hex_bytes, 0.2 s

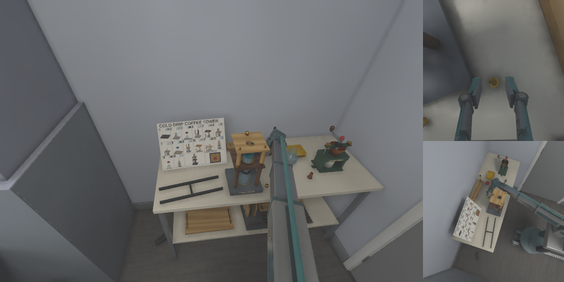R 285 871 858, -39 91 9, 23 0 97, 40. Camera 921, 0 64 77, 100 0 0

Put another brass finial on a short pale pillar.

79D8028C6800800800955
